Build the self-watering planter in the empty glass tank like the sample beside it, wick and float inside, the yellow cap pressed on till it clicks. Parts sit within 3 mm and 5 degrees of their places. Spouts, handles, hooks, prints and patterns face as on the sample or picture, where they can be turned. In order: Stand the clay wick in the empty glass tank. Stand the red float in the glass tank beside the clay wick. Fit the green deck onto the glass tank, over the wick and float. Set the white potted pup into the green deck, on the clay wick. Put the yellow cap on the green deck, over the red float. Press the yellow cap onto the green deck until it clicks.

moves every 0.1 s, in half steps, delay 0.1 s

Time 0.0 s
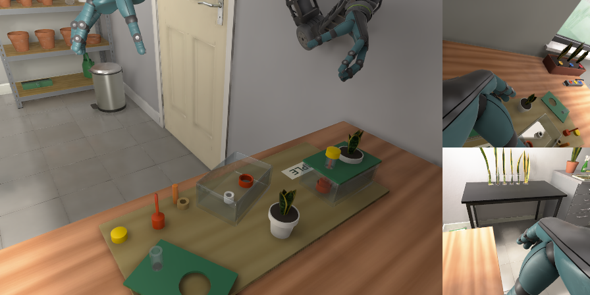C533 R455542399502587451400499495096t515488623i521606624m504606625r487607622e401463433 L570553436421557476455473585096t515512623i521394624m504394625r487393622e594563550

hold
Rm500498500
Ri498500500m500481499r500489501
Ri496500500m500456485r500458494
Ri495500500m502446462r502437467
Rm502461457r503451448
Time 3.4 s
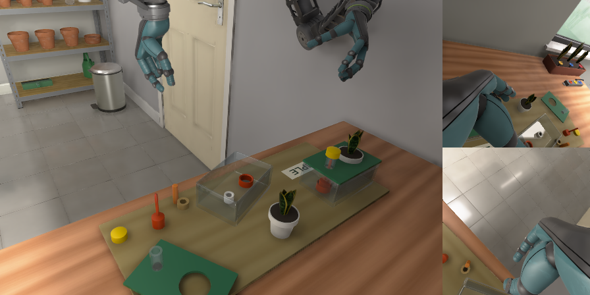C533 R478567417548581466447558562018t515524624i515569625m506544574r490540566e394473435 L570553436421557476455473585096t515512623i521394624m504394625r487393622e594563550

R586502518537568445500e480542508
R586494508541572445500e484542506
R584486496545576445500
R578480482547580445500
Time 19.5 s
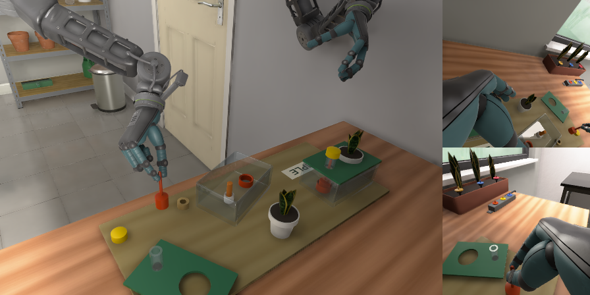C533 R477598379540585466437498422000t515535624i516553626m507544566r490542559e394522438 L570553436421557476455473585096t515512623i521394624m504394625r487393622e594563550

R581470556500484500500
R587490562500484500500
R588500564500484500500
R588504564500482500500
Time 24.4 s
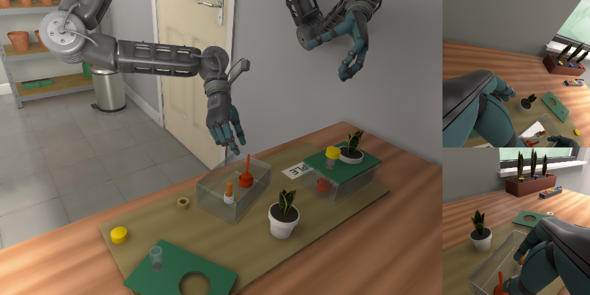C533 R520604415548585478464496407028t514518626i515577627m506543589r490538575e416551442 L570553436421557476455473585096t515512623i521394624m504394625r487393622e594564549

Rt501475496i506522497m499553527r498561540
Ri505511497r499550515
Rm501517499r500528499
Rm500509499r500512498
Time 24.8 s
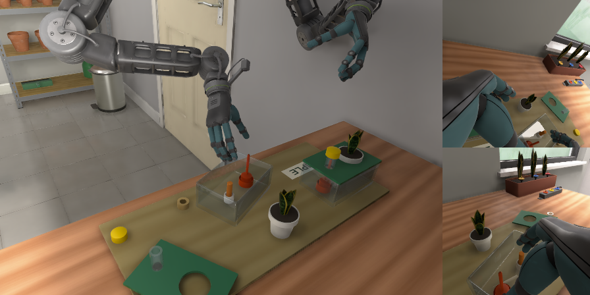C533 R520604415548585478464496407096t515489623i521605624m504599626r488598623e416551442 L570553436421557476455473585096t515512623i521394624m504394625r487393622e594564549

R498500498t500505501i500492501m500494499r500497499
R490500484500496502500t500512501i500484501m500488500r500489500
R479502467500492504500t500515501i500485501m500487500r500489500
R463504443502486506500t500513500i500488500m500488500r500489500
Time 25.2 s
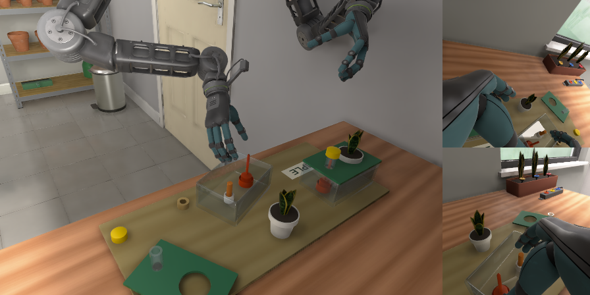C533 R519604413548585479466496406082t516497624i521593625m504595625r488596622e416550442 L570553436421557476455473585096t515512623i521394624m504394625r487393622e594564550

R452508425504480506500t499512500i500488500m500488500r500489500
R444508411504476508500t499512500i500488500m500488500r500489500e449422471
R438508404504476510500t500512500i500489500m500488500r500489500e455420473
R438508400504474510500t500510500i500495500m500495500r500490500e463426479
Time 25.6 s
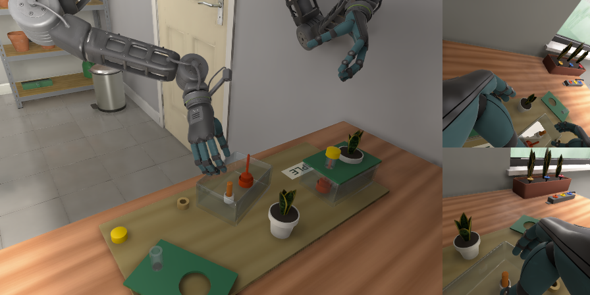C533 R508606398546588488480496402051t515513624i521578625m504580625r488582622e407538437 L570553436421557476455473585096t515512623i521394624m504394625r487393622e594563550

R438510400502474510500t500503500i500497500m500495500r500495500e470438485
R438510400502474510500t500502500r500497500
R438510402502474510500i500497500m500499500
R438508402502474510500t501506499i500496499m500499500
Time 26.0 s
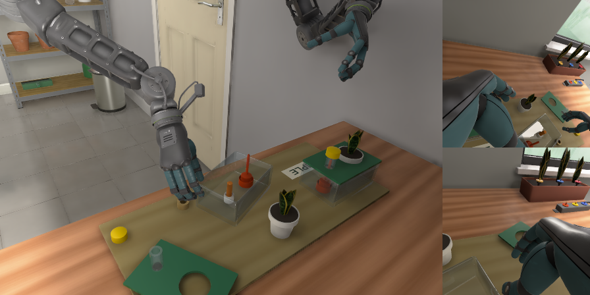C533 R495608378540592498499498400039t515519624i521573625m504573625r488574622e400525434 L570553436421557476455473585096t515512623i521394624m504394625r487393622e594563550

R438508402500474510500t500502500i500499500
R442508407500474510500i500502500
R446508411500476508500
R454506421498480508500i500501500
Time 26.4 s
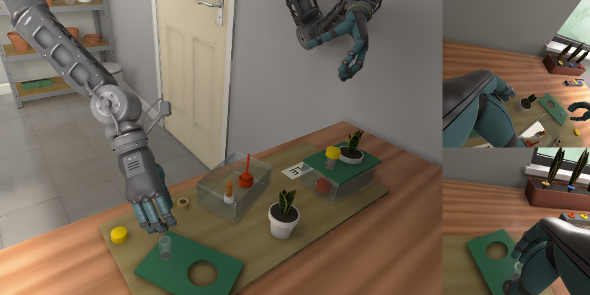C533 R481610358533594506518500402036t515521624i521572625m504573625r488574622e401519430 L570553436421557476455473585096t515512623i521394624m504394625r487393622e594563550

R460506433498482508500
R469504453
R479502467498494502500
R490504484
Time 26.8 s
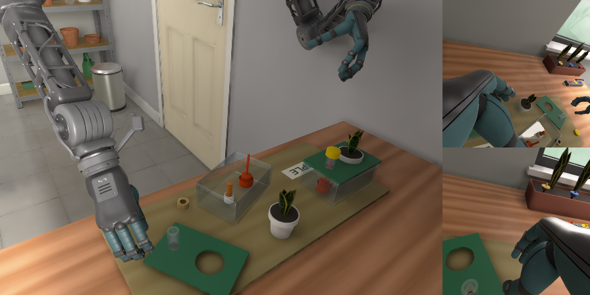C533 R473611346529595508528500404037t515521624i521573625m504573625r488574622e405517426 L570553436421557476455473585096t515512623i521394624m504394625r487393622e594563550

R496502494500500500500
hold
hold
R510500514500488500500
